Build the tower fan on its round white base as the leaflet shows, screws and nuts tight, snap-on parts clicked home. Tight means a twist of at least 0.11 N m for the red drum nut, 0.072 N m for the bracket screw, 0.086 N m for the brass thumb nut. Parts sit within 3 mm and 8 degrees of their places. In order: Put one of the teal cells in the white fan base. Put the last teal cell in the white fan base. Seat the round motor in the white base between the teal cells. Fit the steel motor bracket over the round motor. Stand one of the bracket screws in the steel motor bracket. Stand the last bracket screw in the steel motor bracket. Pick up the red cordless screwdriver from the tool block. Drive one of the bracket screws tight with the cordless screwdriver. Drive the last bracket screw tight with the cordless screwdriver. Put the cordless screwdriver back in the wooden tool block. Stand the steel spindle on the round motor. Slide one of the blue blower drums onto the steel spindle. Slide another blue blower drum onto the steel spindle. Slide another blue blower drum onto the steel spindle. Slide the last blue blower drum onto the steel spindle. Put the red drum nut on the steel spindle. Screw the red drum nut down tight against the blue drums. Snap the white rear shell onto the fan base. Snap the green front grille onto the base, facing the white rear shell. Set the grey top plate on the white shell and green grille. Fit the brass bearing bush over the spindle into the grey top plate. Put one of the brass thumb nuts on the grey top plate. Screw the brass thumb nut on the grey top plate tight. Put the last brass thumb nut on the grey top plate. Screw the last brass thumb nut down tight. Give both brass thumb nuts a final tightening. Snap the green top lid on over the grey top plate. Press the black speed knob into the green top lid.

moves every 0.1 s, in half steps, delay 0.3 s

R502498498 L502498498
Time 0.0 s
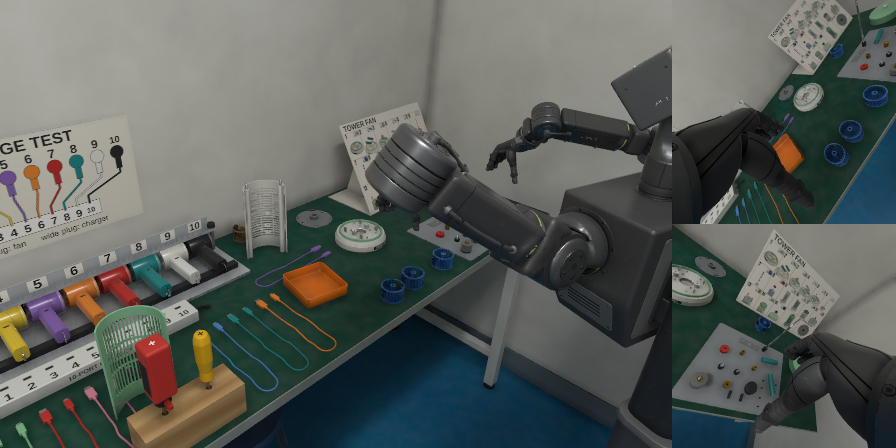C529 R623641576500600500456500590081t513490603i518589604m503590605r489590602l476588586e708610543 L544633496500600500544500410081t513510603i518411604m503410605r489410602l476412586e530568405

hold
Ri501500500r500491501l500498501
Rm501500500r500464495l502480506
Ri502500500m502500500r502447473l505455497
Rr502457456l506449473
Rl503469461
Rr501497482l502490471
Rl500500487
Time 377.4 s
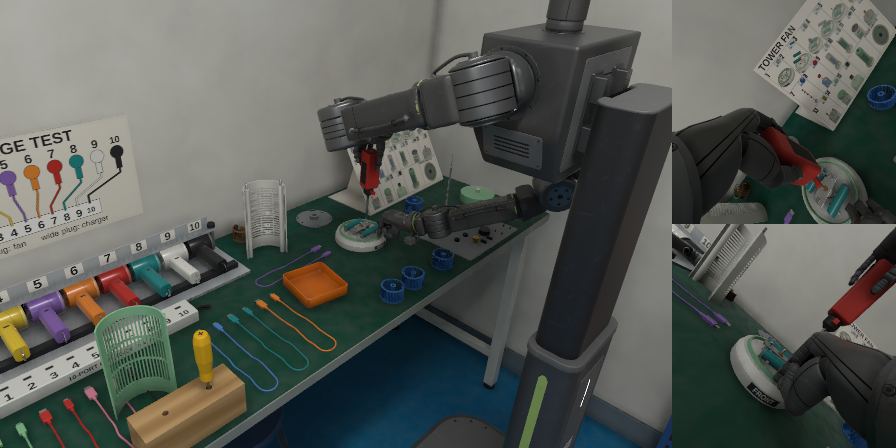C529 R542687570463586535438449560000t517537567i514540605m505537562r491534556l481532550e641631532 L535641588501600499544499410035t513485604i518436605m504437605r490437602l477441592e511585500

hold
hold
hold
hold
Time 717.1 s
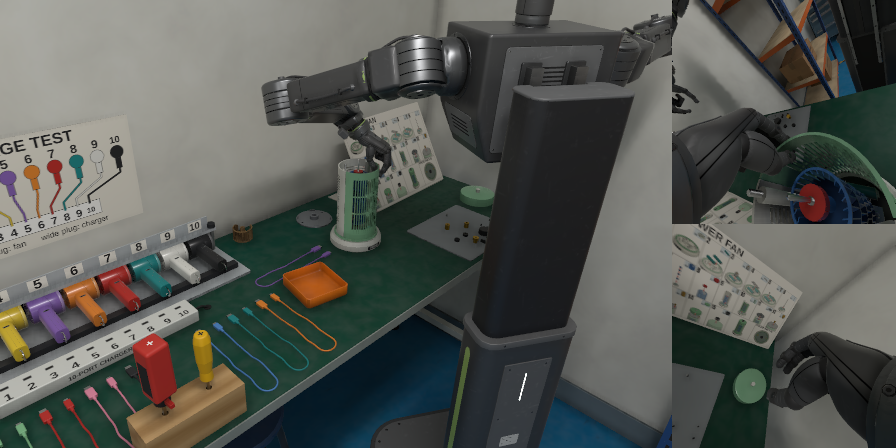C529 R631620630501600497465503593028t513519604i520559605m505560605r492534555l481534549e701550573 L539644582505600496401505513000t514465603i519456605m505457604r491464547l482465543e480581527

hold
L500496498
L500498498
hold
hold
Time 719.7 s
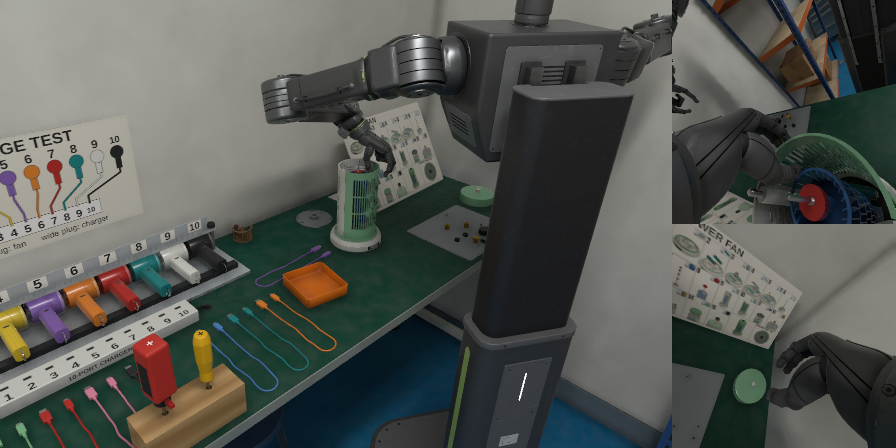C529 R631620630501600497465503593028t513519604i520559605m505560605r492534555l481534549e701550573 L539644581505600496401505513028t513481604i520440605m505440605r491466555l482467549e479580527

L500438498
hold
hold
hold
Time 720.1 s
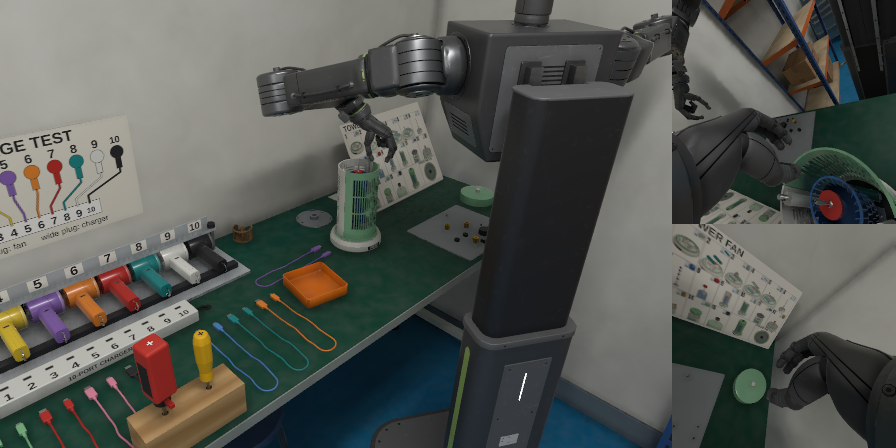C529 R631620630501600497465503593028t513519604i520559605m505560605r492534555l481534549e701550573 L539631581505600497401505513028t513481604i520440605m505440605r491466555l482467550e477575526

hold
hold
Lt500503501i500496501m500504498
Lt500512502i498486502m499514489
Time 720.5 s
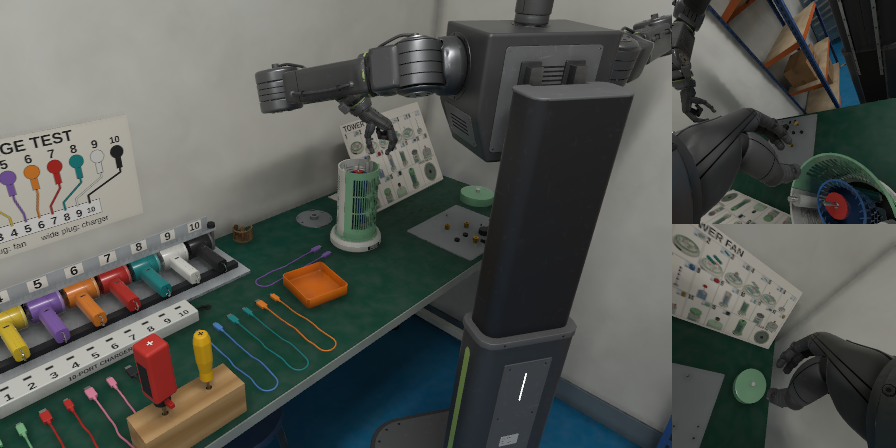C529 R631620630501600497465503593028t513519604i520559605m505560605r492534555l481534549e701550573 L539628581505600496401505513028t513481604i520440605m505440605r491466555l482467550e477574526

Lt500522501i496477500m500522474
Lt500525498i495477497m501519467
Lt500518497i494485496m501508474
Li496493498m501501483
Lm500500492
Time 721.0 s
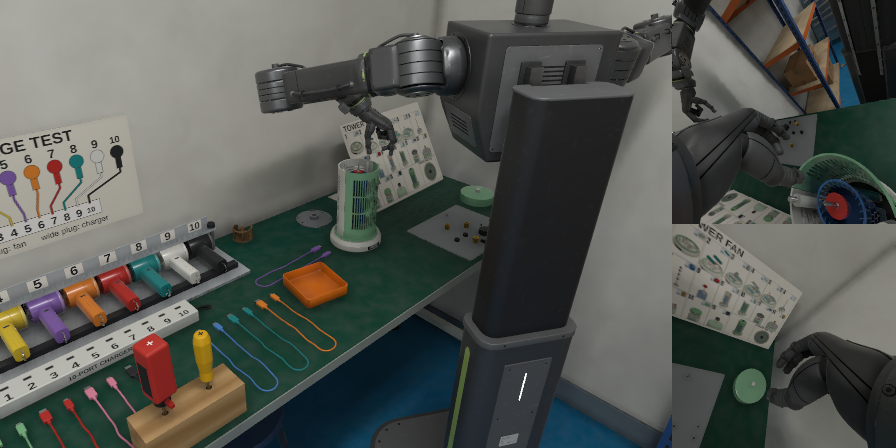C529 R631620630501600497465503593028t513519604i520559605m505560605r492534555l481534549e701550573 L539627581505600496401505513035t512488606i519431607m504450598r491466555l482467550e477574526

Lm500500496
L494498501500496500500t500498501i500507502
L461498524500478500500t500492501i500511501
L421498551502456502500t500489501i500511501
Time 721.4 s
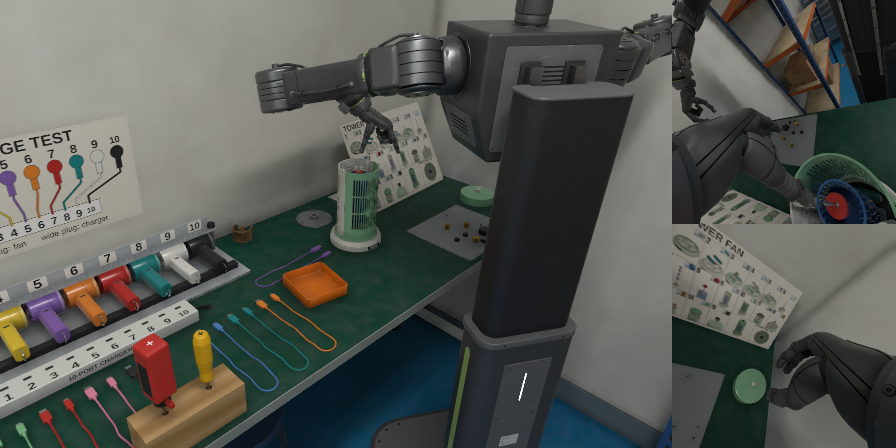C529 R631620630501600497465503593028t513519604i520559605m505560605r492534555l481534549e701550573 L539628581505600496401505513060t512510603i512411604m505463564r491466555l482467550e477574526

L391500570502438502500t500489501i500511500e486484480
L378502578502430504500i500511500
L378508578502428504500t500496499i500505500
L385518573502426504500t500496498i500504500
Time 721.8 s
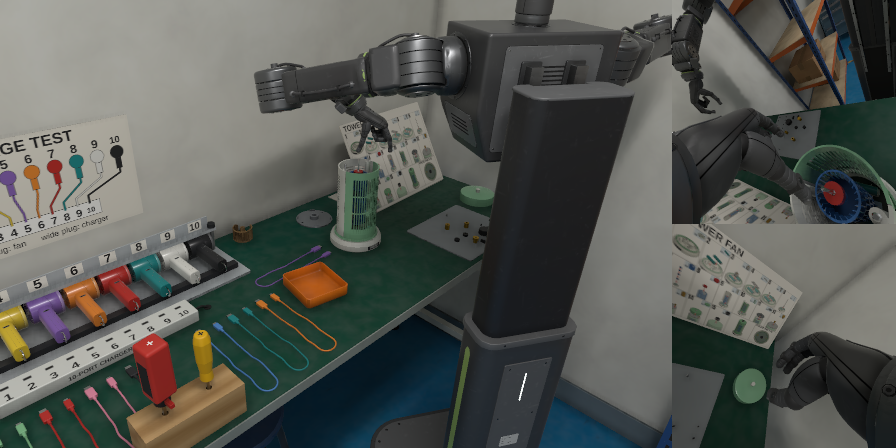C529 R631620630501600497465503593028t513519604i520559605m505560605r492534555l481534549e701550573 L534627585505600497400505503049t512504604i512422605m505463563r491466555l482467550e476574524

L402548563502426504500t500493499i500503500
L421582551502426504500t500499500i500505500
L437610539502426504500t501484499i502520497m500500498r500500498l501500499
L450628532502426504500t500497500i500499500m500500499r501500500l501500500e517542510
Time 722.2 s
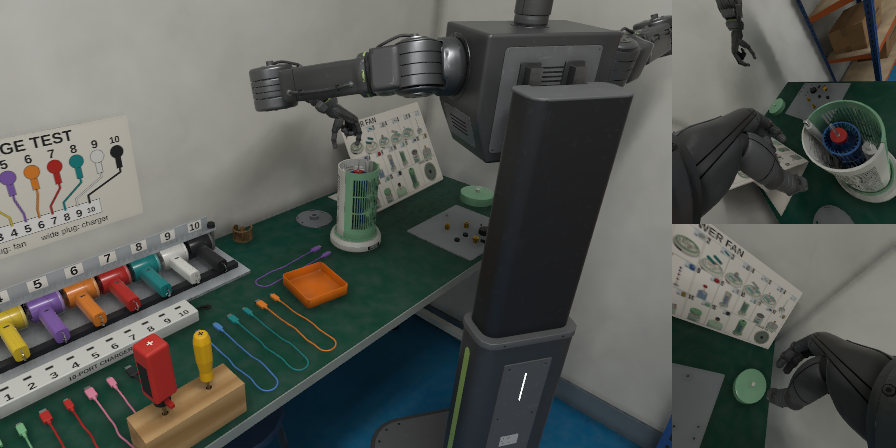C529 R630620630501600497465503593028t513519604i520559605m505560605r492534555l481534549e701550573 L515629598504600498407504464036t513495605i512431605m505463563r491466555l482467550e474572522

L455638527501426506500t500498500i500495500m500500501e522544517
L457642527501426506500i499490501m500500501r500500501l500500501e529548526
L459644525501426506500e538552535
L461642526502430504500e549558544
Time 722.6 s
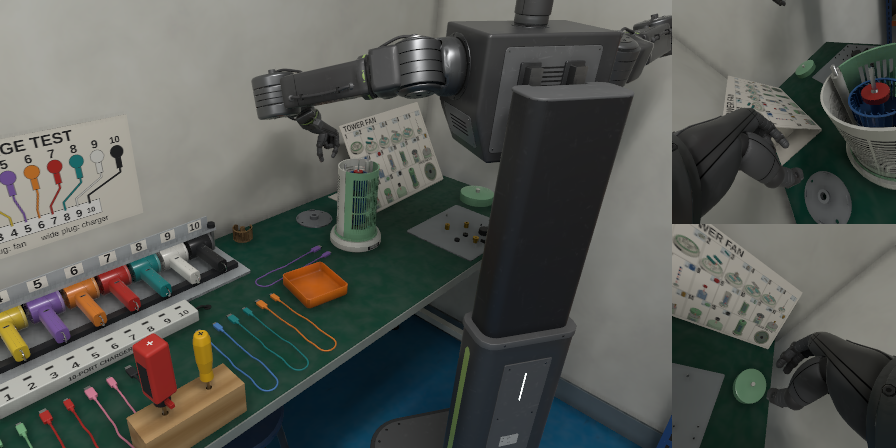C529 R631620630501600497465503593028t513519604i520559605m505560605r492534555l481534549e701550573 L503644606503600499429502430018t513484604i514443605m505463561r492466555l482467549e476577522

L469634521502444504500
L478620514502460504500
L489584507
L496546502502488502500
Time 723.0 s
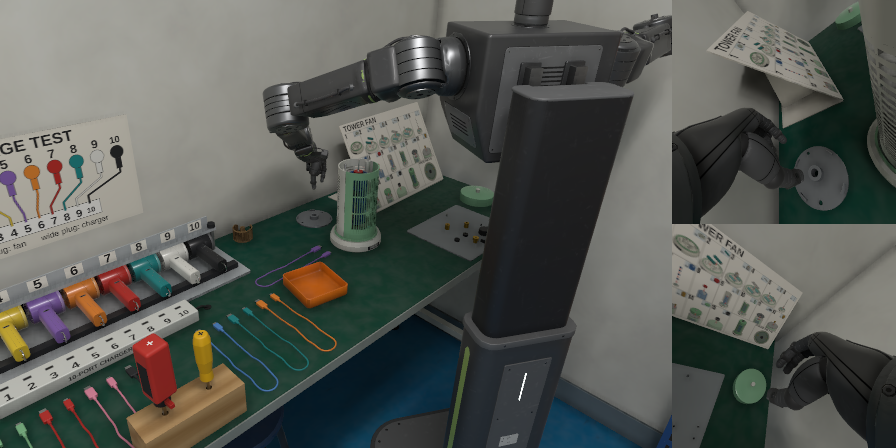C529 R631620630501600497465503593028t513519604i520559605m505560605r492534555l481534549e701550573 L496667611502600499463500407027t513488605i513433605m505463562r492466556l482467550e481585527

hold
L500506498502498502500
hold
hold
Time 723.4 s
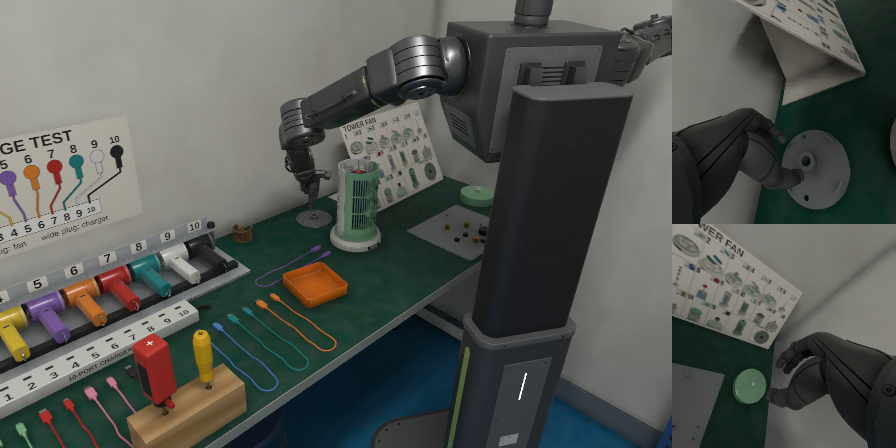C529 R631620630501600497465503593028t513519604i520559605m505560605r492534555l481534549e701550573 L493683613501600499480499402027t513488605i513433606m505463562r492466556l482467550e489594531

L502522496
L504544496
L505558495
L505554495
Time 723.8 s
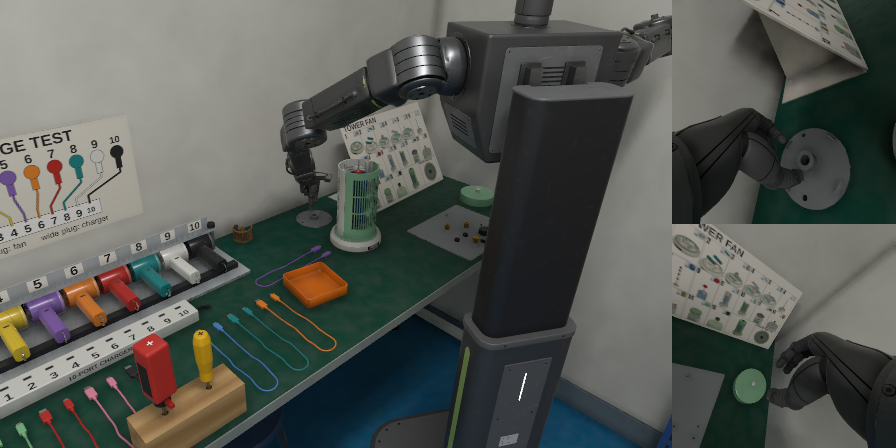C529 R631620630501600497465503593028t513519604i520559605m505560605r492534555l481534549e701550573 L493684613500600500480500402027t513488605i513433606m505463562r492466556l482467550e490595532

L503538494
L503520494
hold
hold
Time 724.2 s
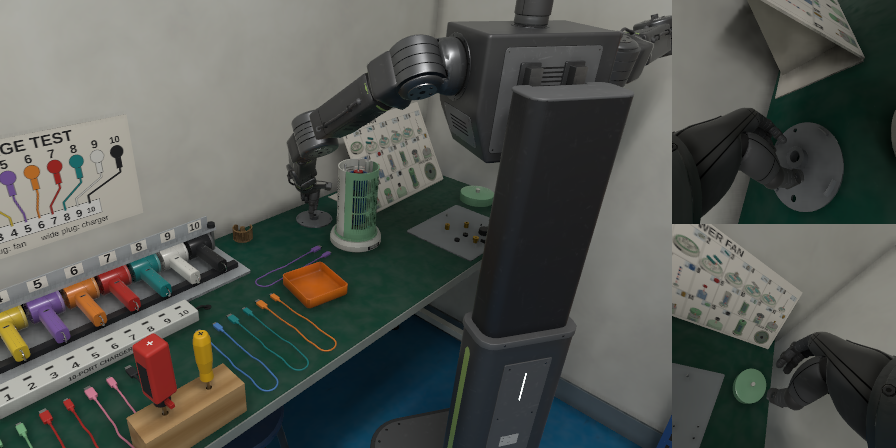C529 R631620630501600497465503593028t513519604i520559605m505560605r492534555l481534549e701550573 L493691613500600500480500402027t513488605i513433606m505463562r492466556l482467550e497602533

hold
hold
Lt500494500i500505500
hold
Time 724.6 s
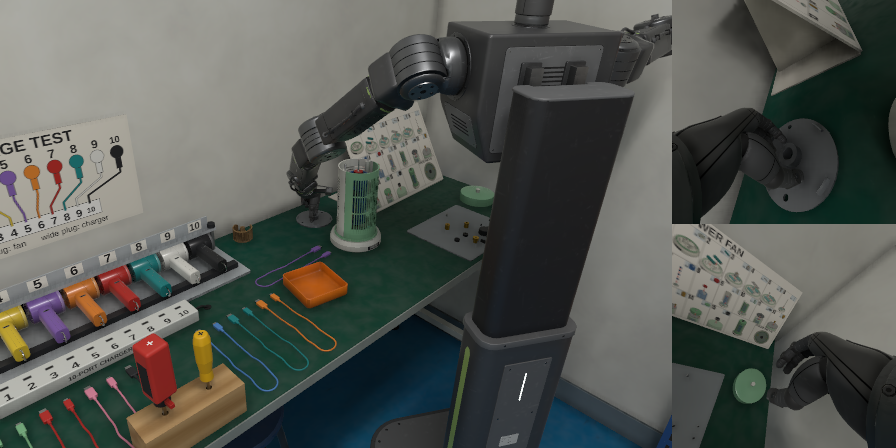C529 R631620630501600497465503593028t513519604i520559605m505560605r492534555l481534549e701550573 L494694613500600500480500402027t513488605i513433605m505463562r492466556l482467550e500604534

Li500505500
Lt500495500i500506500
Lt500495500i500506500
Lt500495500i500506500
Lt500495500i500507500
Lt500497500i501508500
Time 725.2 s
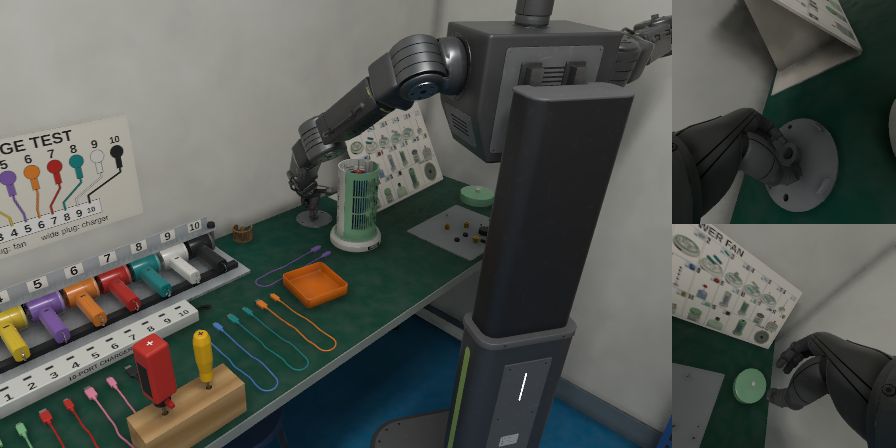C529 R631620630501600497465503593028t513519604i520559605m505560605r492534555l481534549e701550573 L493694613500600500480500402020t513483605i512436606m505463562r492466556l482467550e500604534

Lt500499499i501509499
Li501511499
hold
Lt500499500i501510499
Lt500499500i502512499
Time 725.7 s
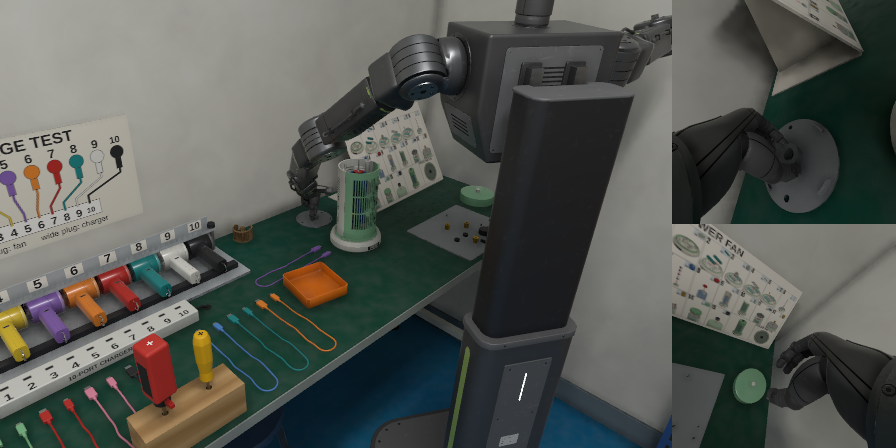C529 R631620630501600497465503593028t513519604i520559605m505560605r492534555l481534549e701550573 L493694613500600500480500402016t513481605i512440606m505463562r492466556l482467550e500604534

Lt500498500i501507499
Lt501493499i502511497m500500499r500500499l500500499
Lt501488497i502515495m500500497r500500497l500500498
Lt501486496i503517494l501500498
Lm500500497l501500498
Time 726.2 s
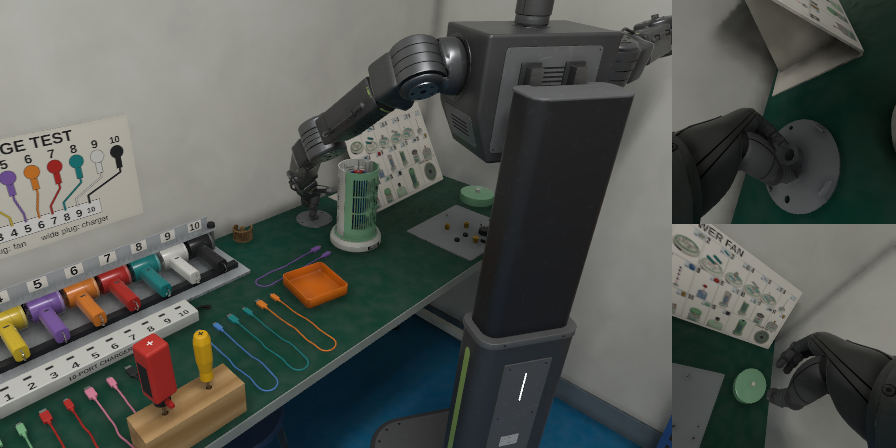C529 R631620630501600497465503593028t513519604i520559605m505560605r492534555l481534549e701550573 L493694613500600501480501402015t512481605i512444607m505463562r492466556l482467550e500604534

Lt501487497m500500497r500500498l501500498
Lt501488497r500500498
Lm500500497r500500498l500500498
hold
L500498496t501487497i502515495m500500498r500500498l500500498
L500482496m500500498r500500498
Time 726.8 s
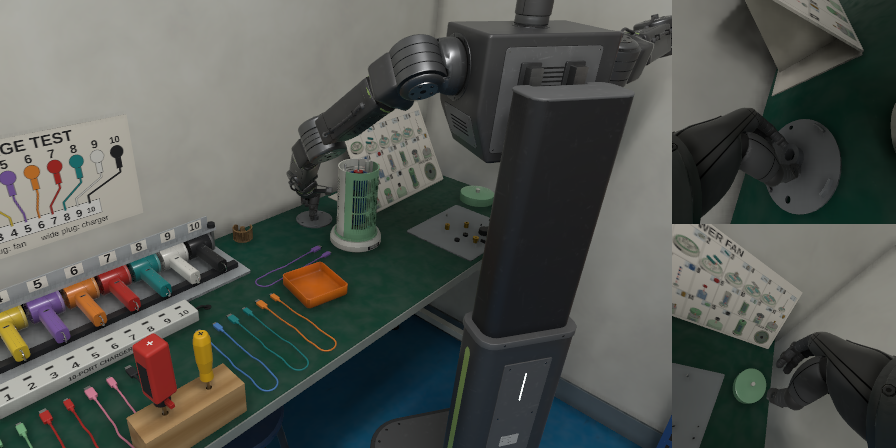C529 R631620630501600497465503593028t513519604i520559605m505560605r492534555l481534549e701550573 L493694613500600501480500402013t513480604i513446606m505463557r492466551l483467546e500604534

L500460496500504502500
L500428496500510500500t501489498i502513497m500499498r500499498l500499499
L502402496500516500500t501488497i502514496e428426481
L503380494500516500500t501487497l500499499
L503364494498512500500t501486497r500499499l500499499
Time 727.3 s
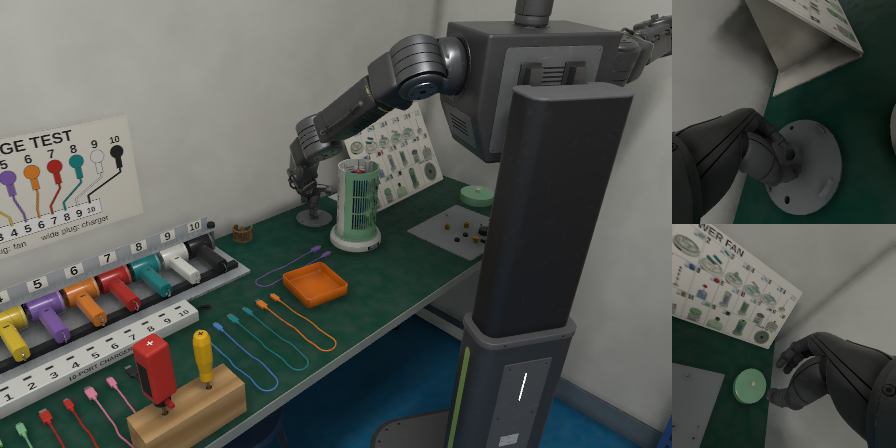C529 R631620630501600497464503593028t513519604i520559605m505560605r492534555l481534549e701550573 L493692613499600500480500402013t513480604i513446606m506463554r492466549l482467544e497602533

L503350494498508498500t501487497
L503340494
L503336494
L503334494e458418465
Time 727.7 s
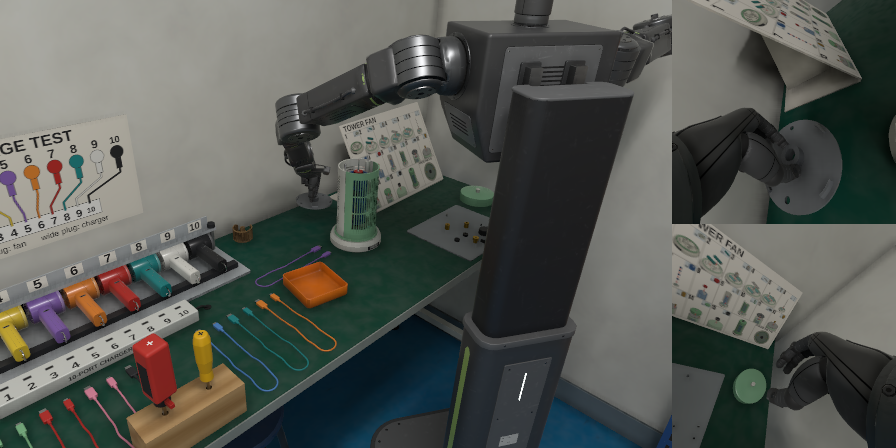C529 R631620630501600497465503593028t513519604i520559605m505560605r492534555l481534549e701550573 L493675613499600501472500404014t513481604i513446606m506462553r492465548l482466543e485589529

L500334496e467424472
L505336495e473430471
L518360480
L539390460500500500500
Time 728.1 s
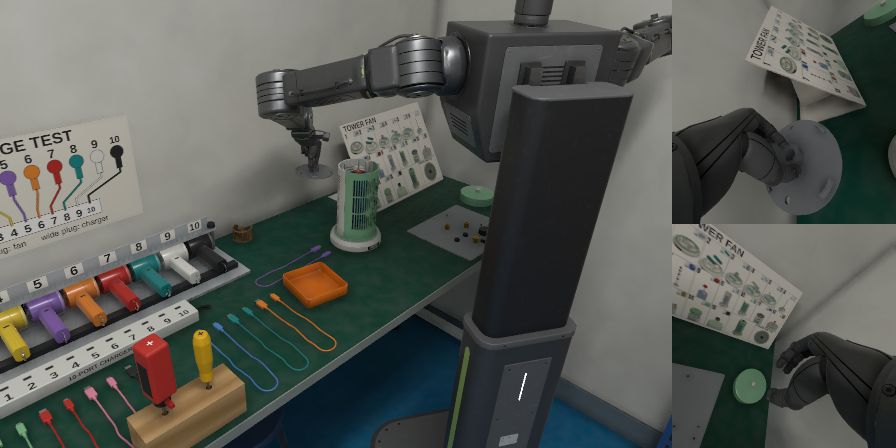C529 R631620630501600497464503593028t513519604i520559605m505560605r492534555l481534549e701550573 L493649613499600501471500404014t513481604i513446606m506462553r492465547l482465543e476575523

L564430435
L586464416500498500500
L600486401
L607496396
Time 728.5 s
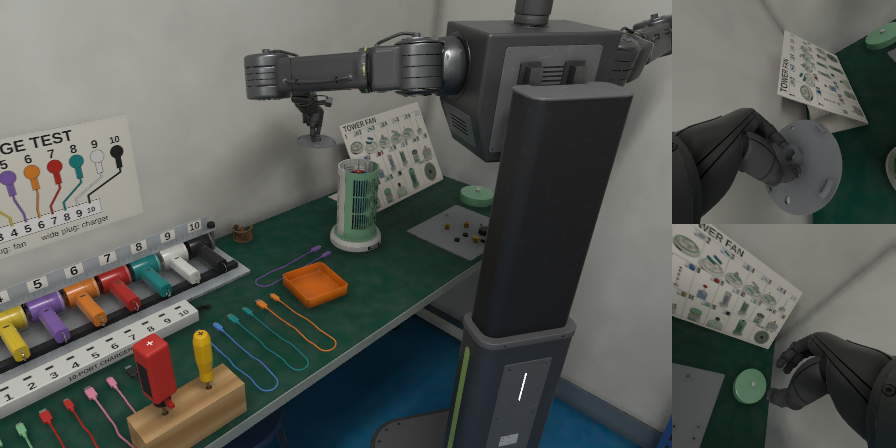C529 R631620630501600497465503593028t513519604i520559605m505560605r492534555l481534549e701550573 L496626610499600501471500404014t513481604i513446606m506462553r492465547l482465543e471565517

L607500396500498500500
L602502399
L580516423
L552528450
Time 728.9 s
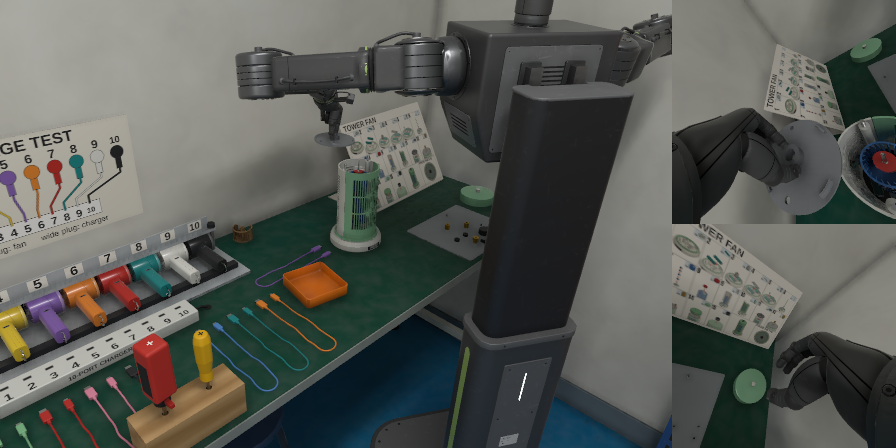C529 R631620630501600497465503593028t513519604i520559605m505560605r492534555l481534549e701550573 L510622596499600501472501404014t513481604i513446606m506462553r492465547l482465543e469563509

L525526475
L512516487
Lt501490498i501510497r499499500
Lt501494499i501507498m500500501l500500501
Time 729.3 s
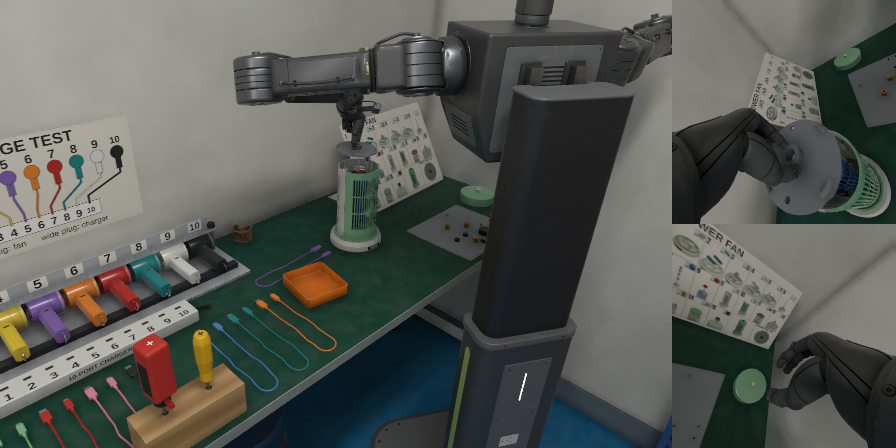C529 R631620630501600497465503593028t513519604i520559605m505560605r492534555l481534549e701550573 L524624583498600501473501404014t513481604i513446606m506462553r492465547l482465543e469565505

Lt501493499m500501502r500500501
Lr500501502l500501502
L500500498m500500502
L500506500500500498500
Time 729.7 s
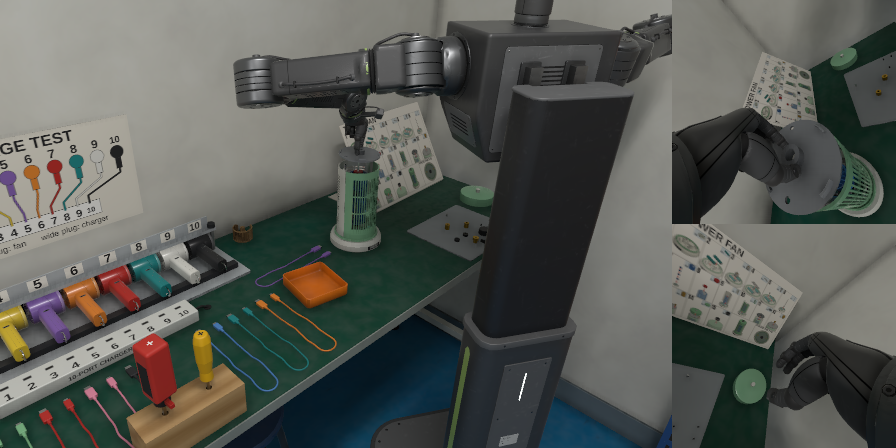C529 R630620630501600497464503593028t513519604i520559605m505560605r492534555l481534549e701550573 L525627582499600501472501404014t513481604i512446606m506462553r492464547l482465543e469566505

L500510502500500496500
L500514500
L500512500500500496500
hold
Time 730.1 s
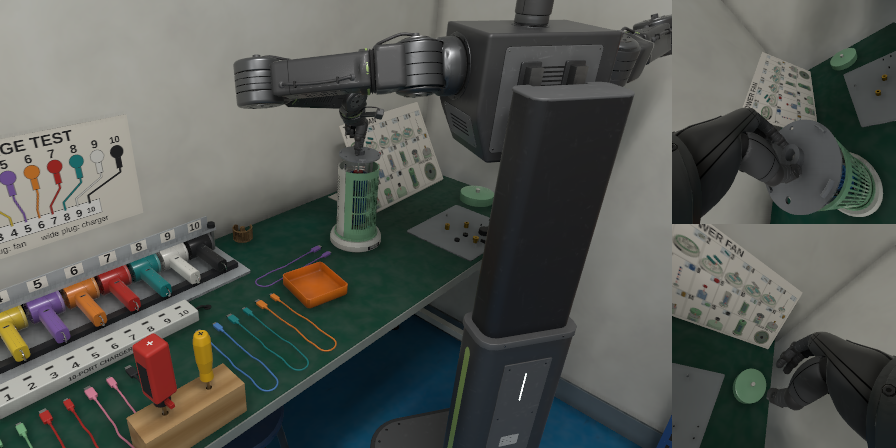C529 R631620630501600497465503593028t513519604i520559605m505560605r492534555l481534549e701550573 L525627582499600501472501404014t513481605i513446606m506463555r491465549l481466545e469566505

hold
hold
hold
L500502498
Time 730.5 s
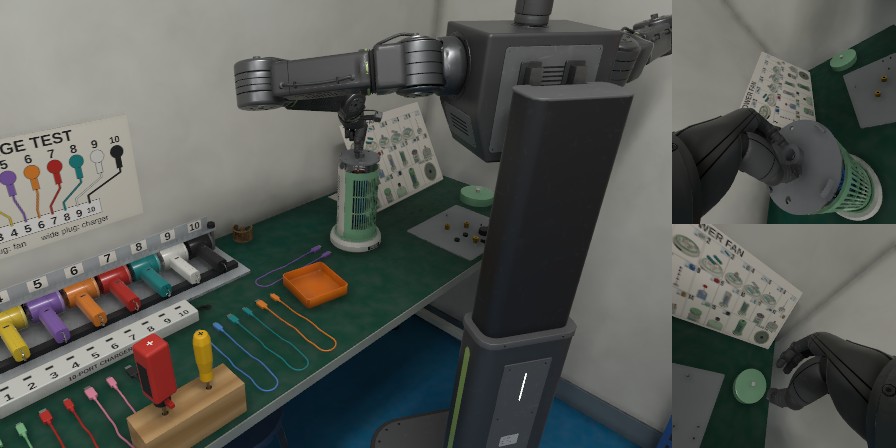C529 R631620630501600497465503593028t513519604i520559605m505560605r492534555l481534549e701550573 L525629582501600501472501404014t513481605i513446606m506463556r491465549l481466545e469566505

L500506498
L500510498e501498508
L500510498500502500500
L500510498
L500510498
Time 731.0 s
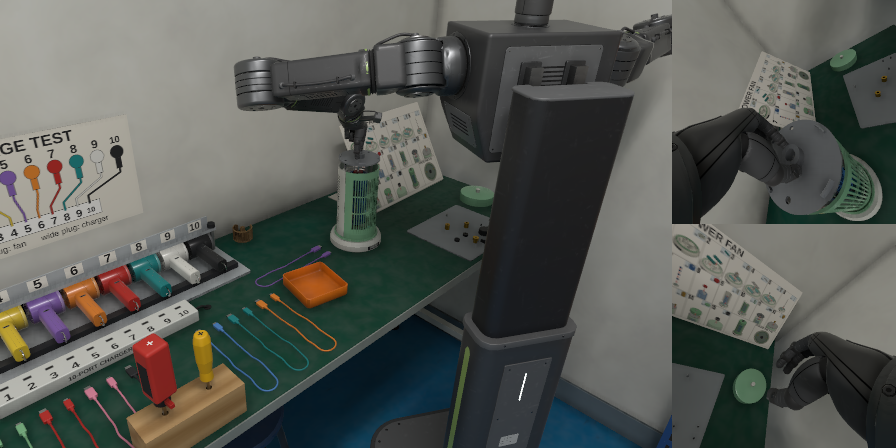C529 R631620630501600497465503593028t513519604i520559605m505560605r492534555l481534549e701550573 L525630582501600501472501404014t513481605i513446606m506463556r491465549l481466545e469567505

L500508496
hold
L500502498
hold
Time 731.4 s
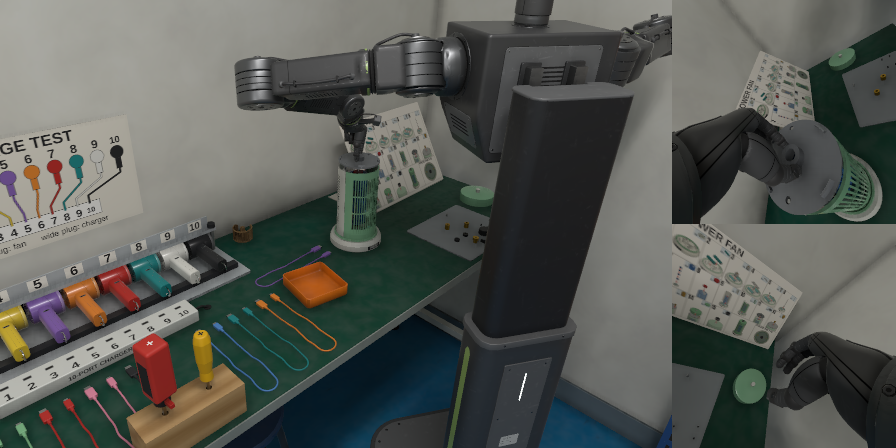C529 R631620630501600497465503593028t513519604i520559605m505560605r492534555l481534549e701550573 L525631582502600501472501404014t513481605i513446606m506463556r491465549l481466545e469566506

hold
hold
L500500498
L500502498
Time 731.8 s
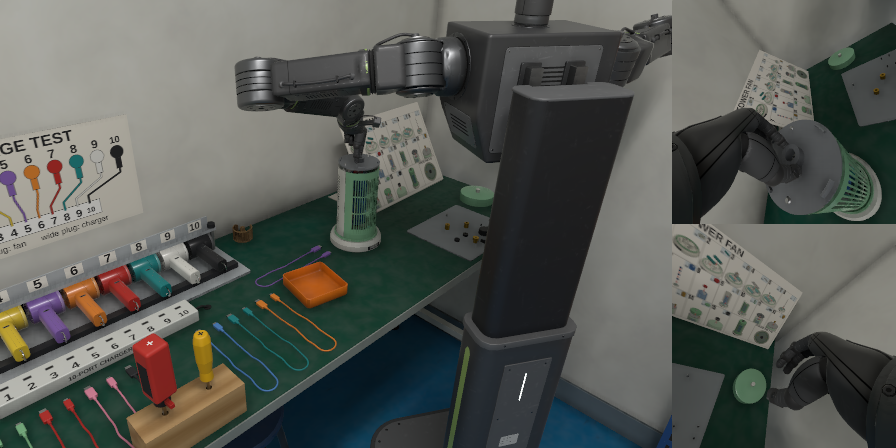C529 R631620630501600497465503593028t513519604i520559605m505560605r492534555l481534549e701550573 L525632582502600501472501404014t513481605i513446606m506463556r491465549l481466545e469567506

L500506498
L500508498
L500510498
L500510496
L502510496
hold
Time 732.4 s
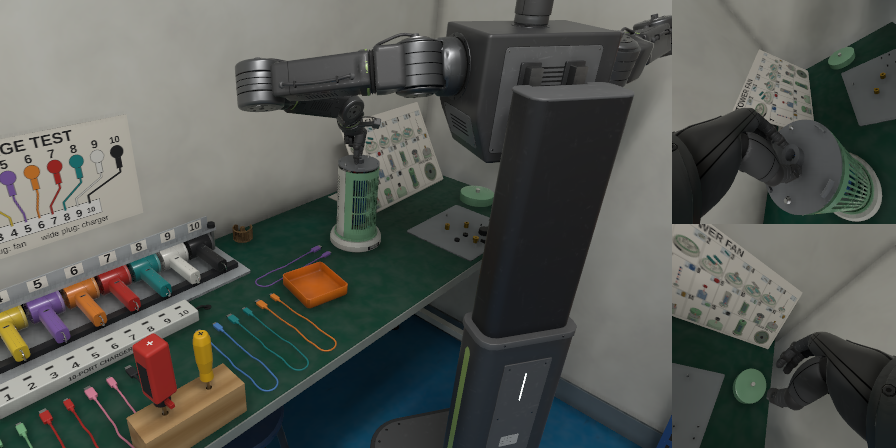C529 R631620630501600497465503593028t513519604i520559605m505560605r492534555l481534549e701550573 L525633582502600501472501404014t513481605i513446606m506463556r491465549l481466545e469567506

hold
Lt500491498r500500501
Lt500490498i501509498l501500500
Lt500489497i501510497m500500499r500499499
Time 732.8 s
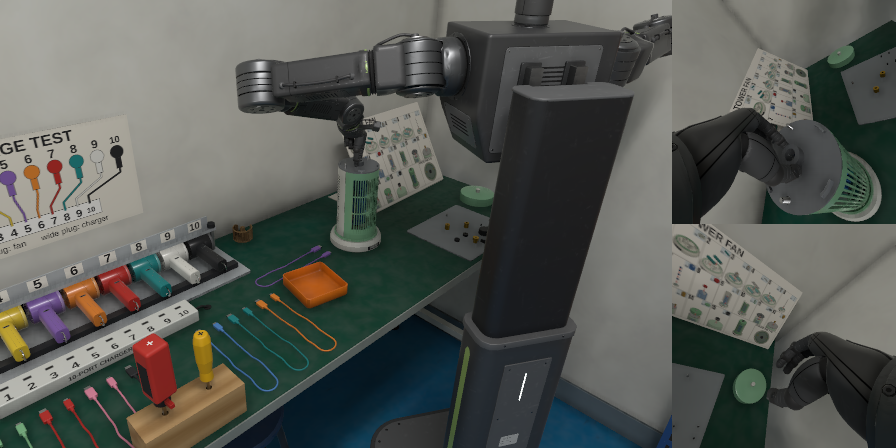C529 R631620630501600497465503593028t513519604i520559605m505560605r492534555l481534549e701550573 L525635582502600501472501404014t513481605i513446606m506462556r491465549l481466545e469568506

R500502496t500498500i500502500m500501500 Lt501490498i502509498l500499499
R491526473 Lt500496499i500504499r500500499l500500499
R481560441502498500500t500499500 Lt500501500i500499500m500500501r500501501l499500500
R474588414502496500500 Lt500501500m500500501l500501501
R469600402502494502500 Lt500502500i500498500
R468604396502494502500 Lt500502500i500497500
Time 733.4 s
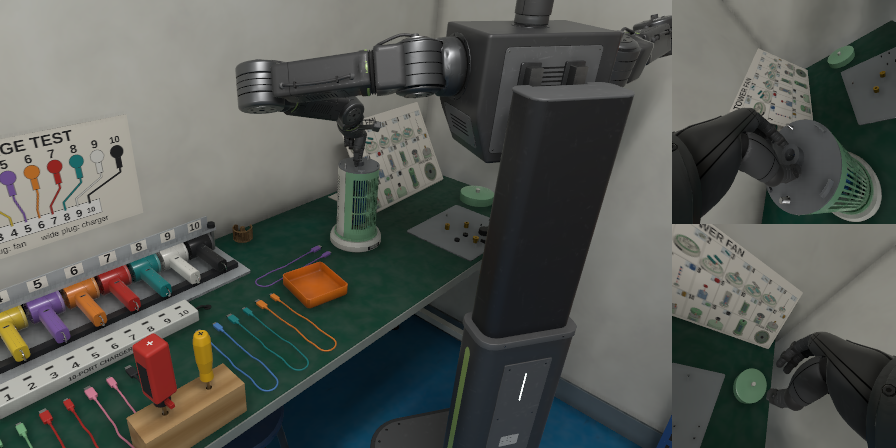C529 R630621629501600497464503593030t512518604i520561605m505561605r492534555l481534549e701551573 L525635582502600501472501404014t513481604i513446606m506462555r491464549l482465544e469568506

R466606395e476564515 L500500498t500504500i500494500
R466606395502494502500e470568517 L500488498t500506500i500488499m500501503r500500502l500500501
R466606395e464574516 L500472498t500503500i500488499m500501504r500500503l501500503
R466606393502494502500e460584511 L500448498t500499500i500495499m500500505r500500503
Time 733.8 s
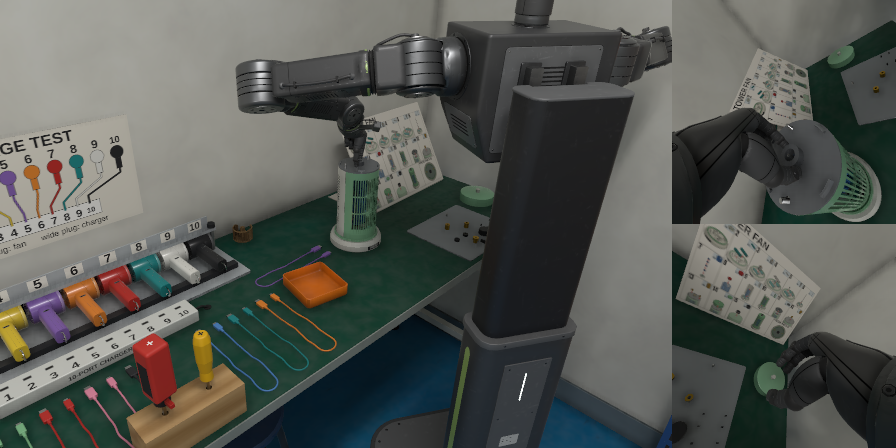C529 R626634617501600498463502593031t512518604i520561605m505561605r492534555l481534549e700559574 L525635582502600501472501404017t513483604i513445606m506462556r492465550l481466545e469568506

R466606393e457590507 L500432498i500501500m500500504l501501503
R468606394502494502500e452594500 L500440498r500500502
R468606398e450596494 Li500502500
R474606414e449592490 Ll500500501
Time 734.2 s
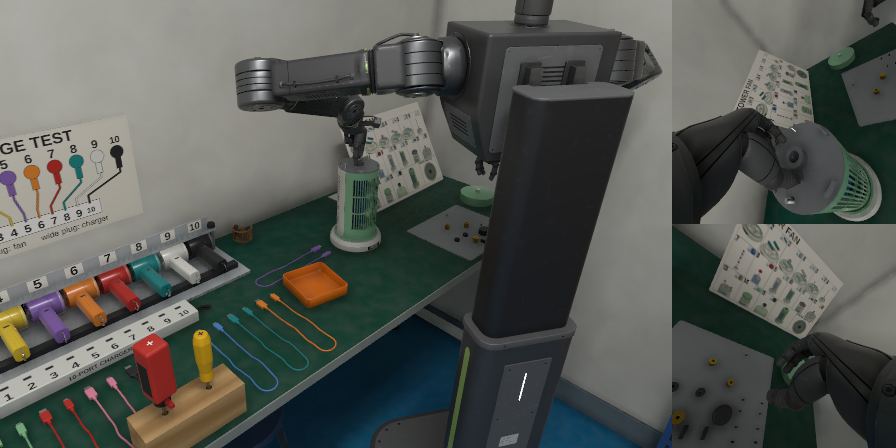C529 R620654598501600499460501592031t512518604i520561605m505561605r492534555l481534549e695571577 L525632582501600501472501404027t512487604i513433605m506463560r492466553l482467547e469566506

R479604437500496502500e453582484 L502494498i500501500r500501501
R488578462e465556488
R496544479500498500500
hold
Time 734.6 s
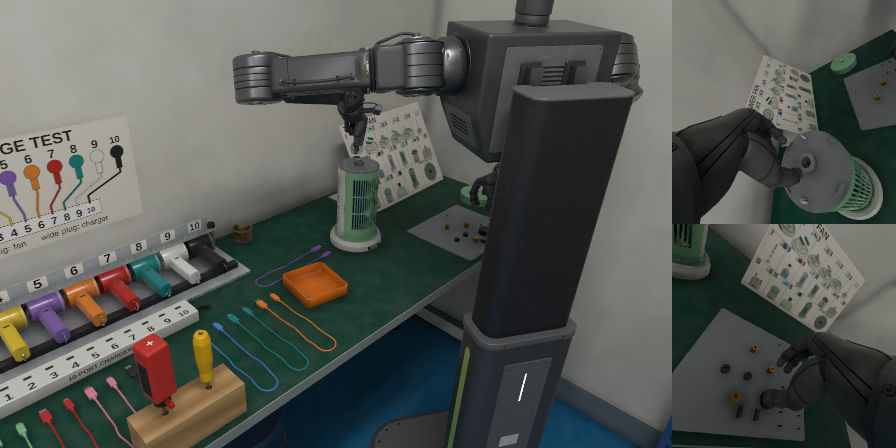C529 R615672582500600500458500591031t512518604i520561605m505561605r492534555l481534549e686586577 L525624582501600501472501404023t513485604i513435605m506463562r492466554l482468549e468564504

hold
hold
hold
hold
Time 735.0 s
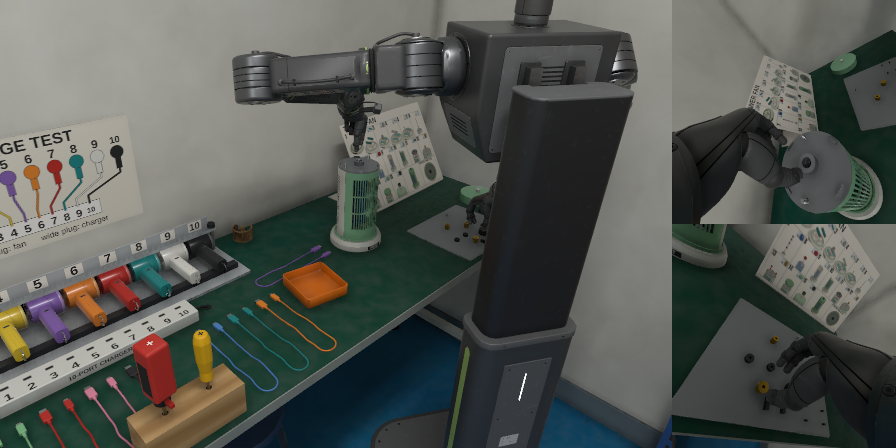C529 R613681578500600500456500590031t512518604i520561605m505561605r492534555l481534549e682593575 L525624582502600501472501404023t513485604i513436605m506463562r492466555l482467550e468564505

hold
R500500500
hold
hold
R500498500
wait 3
R502516498
R504534498
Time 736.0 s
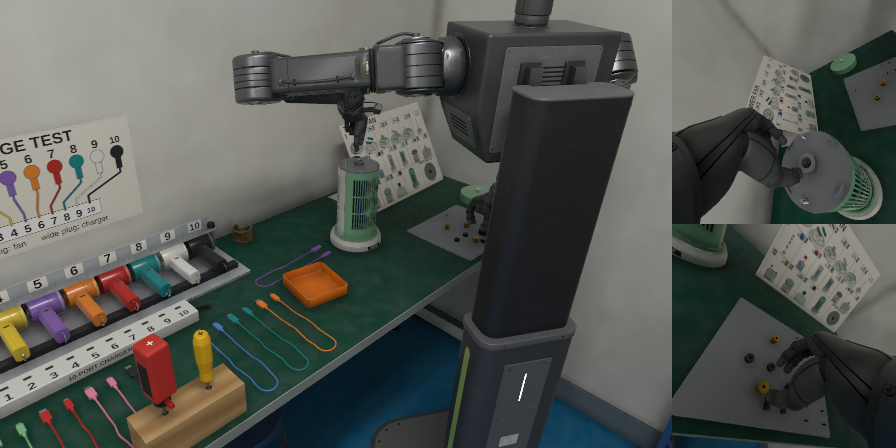C529 R613681578500600500456500590031t512518604i520561605m505561605r492534555l481534549e682593575 L525624582502600501472501404023t513485604i513436605m506463562r492466555l482467550e468564505

R504546498
R504548498
R502542498
R502534496e484518496
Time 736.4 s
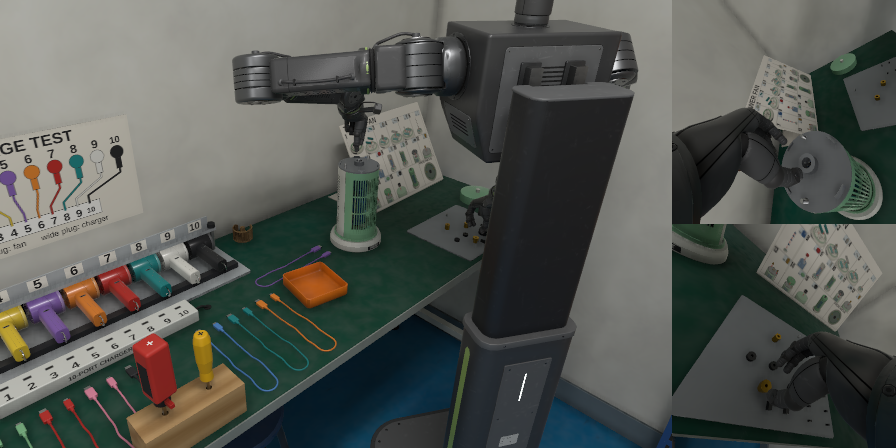C529 R613685578500600500456500590031t512518604i520561605m505561605r492534555l481534549e681594575 L525624582502600501472501404023t513485604i513436605m506463562r492466555l482467550e468564505

R502520498e488510499
Re494504501
hold
hold
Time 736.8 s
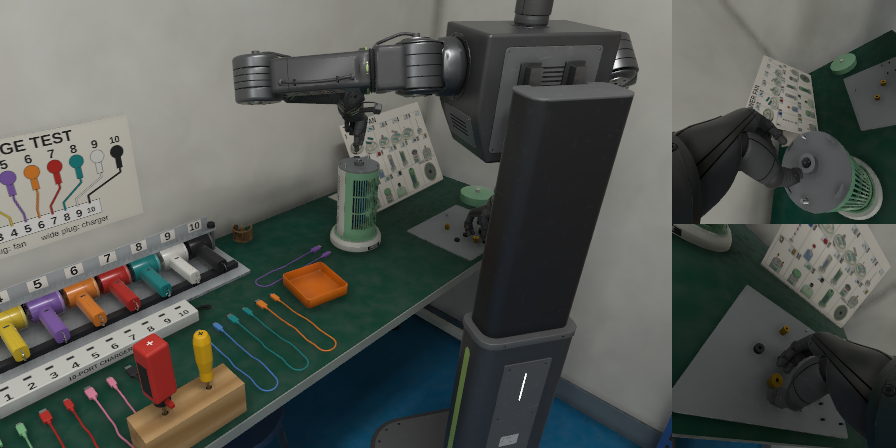C529 R613691578500600500456500590031t512518604i520561605m505561605r492534555l481534549e679598573 L525624582502600501472501404023t513485604i513436605m506463562r492466555l482467550e468564505

hold
R500500498t500503500i500498500m500498500l501499501
Rt500505500i500496500m500495500
Rt500505500
Rt500505500i500496500m500495500
Rt500504500i500496500m500495500
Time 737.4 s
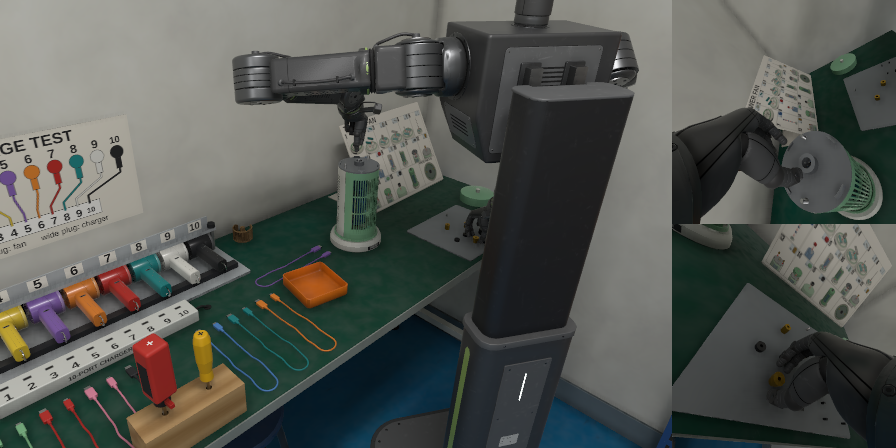C529 R613692578500600500456500590030t512518604i520561605m505561605r492534555l482533549e679599573 L525624582502600501472501404023t513485604i513436605m506463562r492466555l482467550e468564504

Rt500504500i500496500m500495500
Rt500504500i500496500m500495500
Rt500504500i500496500m500495500
Rt500499500i500496500m500500499
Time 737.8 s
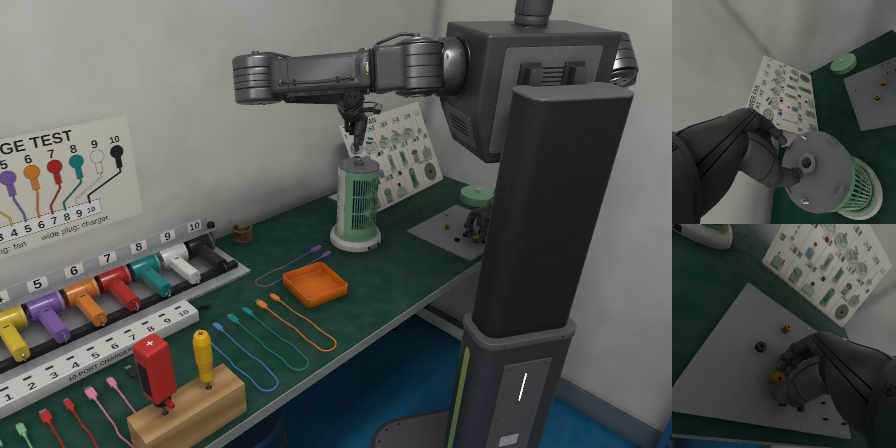C529 R613692578500600500456500590020t513524605i520557605m505555605r492534555l482533550e679599573 L525624582502600501472501404023t513485604i513436605m506463562r492466555l482467550e468564504

Rt500502499i500499500m500499499
Rt500507498m500497499l500500499
Rt501510497i499499499r500500497l500500498
Rt500507498
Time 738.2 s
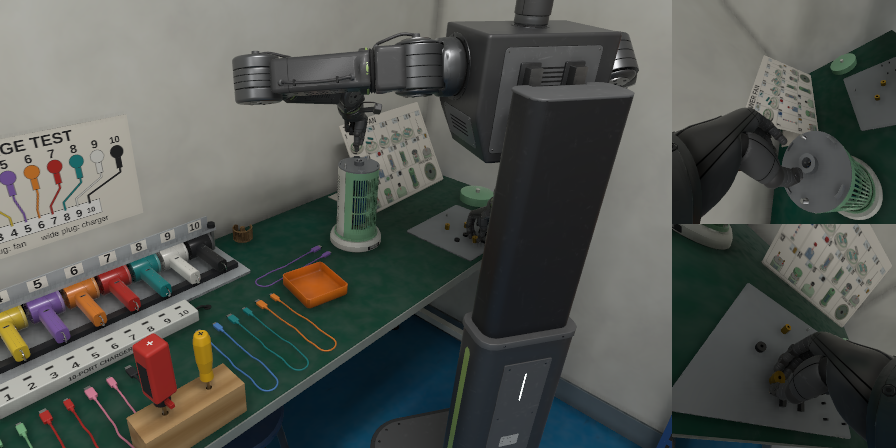C529 R613692578500600500456500590013t513526605i520552605m505551605r492534555l482533550e679599573 L525624582502600501472501404023t513485604i513436605m506463562r492466555l482467550e468564504

Rt500505499i499497499l500500498
Rm500496498r500500498l500500498
hold
hold
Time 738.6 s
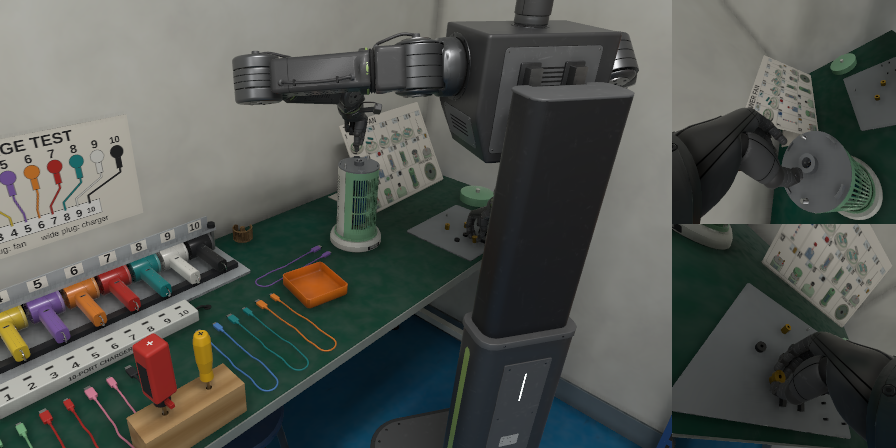C529 R613692578500600500456500590012t513528604i520553605m505551606r492534553l482533548e679599573 L525624582502600501472501404023t513485604i513436605m506463562r492466555l482467550e468564505

Rr500501499l500501499
hold
hold
hold
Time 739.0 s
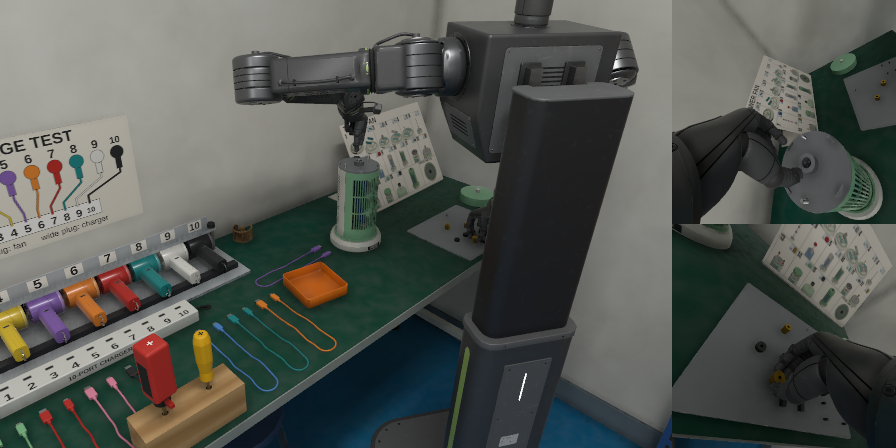C529 R613692578500600500456500590012t513527605i520552605m506550605r492534551l482533547e679599573 L525624582502600501472501404023t513485604i513436605m506463562r492466555l482467550e468564505

hold
Rt500507498m499497499r500500499
hold
Rl501500499
Rm500497499
